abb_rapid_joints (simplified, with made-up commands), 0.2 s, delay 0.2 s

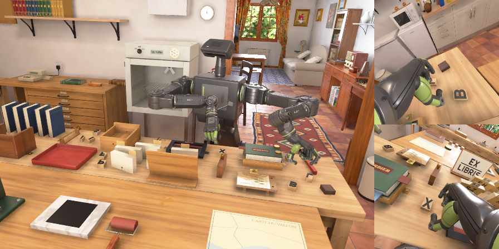R joints 86 7 -90 120 44 -87 111, 361 127 57, -1 30 -95, 99 15 4, 31, tips 16 15 107, 16 78 107, 6 43 74, -10 40 66, -21 39 60. L joints 95 70 -94 95 51 -106 130, 477 533 87, 25 13 -96, 28 -96 -6, 30, tips 16 -15 107, 16 -78 108, 6 -43 74, -10 -40 66, -22 -39 60. Torso joints 374. Base. Camera 1603 494 643, -86 -38 -36, -41 91 3
T_ROB_R: MoveAbsJ [85.9,7.3,-90.2,120.4,43.9,-87.0,110.7], v10, fine, tool0;
T_ROB_R: g_MoveTo 30.7;
T_ROB_R: Set_thumb [16.3,15.1,107.2];
T_ROB_R: Set_index [15.9,78.4,107.4];
T_ROB_R: Set_middle [6.4,43.1,73.8];
T_ROB_R: Set_ring [-9.7,40.3,66.1];
T_ROB_R: Set_little [-20.9,38.8,59.8];
T_ROB_L: MoveAbsJ [95.1,69.5,-94.0,95.2,50.8,-105.9,130.4], v10, fine, tool0;
T_ROB_L: g_MoveTo 30.4;
T_ROB_L: Set_thumb [15.6,-15.3,107.1];
T_ROB_L: Set_index [15.9,-78.3,107.6];
T_ROB_L: Set_middle [6.2,-43.2,74.1];
T_ROB_L: Set_ring [-10.0,-40.2,65.8];
T_ROB_L: Set_little [-21.5,-39.3,59.7];
Set_torso [374.0];
Set_base [0.0,0.0,0.0];

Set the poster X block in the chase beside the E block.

T_ROB_R: MoveAbsJ [85.5,7.5,-90.8,120.5,43.2,-86.6,110.9], v20, fine, tool0;
T_ROB_R: g_MoveTo 31.1;
T_ROB_R: Set_thumb [16.2,15.0,107.1];
T_ROB_R: Set_index [15.6,78.5,107.6];
T_ROB_R: Set_middle [6.4,43.3,73.4];
T_ROB_R: Set_ring [-9.8,40.4,65.4];
T_ROB_R: Set_little [-20.6,38.8,59.8];
T_ROB_L: MoveAbsJ [90.9,70.5,-94.6,81.9,50.0,-97.6,128.7], v300, fine, tool0;
T_ROB_L: g_MoveTo 30.6;
T_ROB_L: Set_thumb [15.5,-15.2,106.9];
T_ROB_L: Set_index [15.5,-78.2,107.6];
T_ROB_L: Set_middle [6.2,-43.2,74.2];
T_ROB_L: Set_ring [-10.1,-40.3,66.0];
T_ROB_L: Set_little [-21.3,-39.3,59.7];
Set_torso [378.7];
Set_base [0.0,-0.2,0.0];
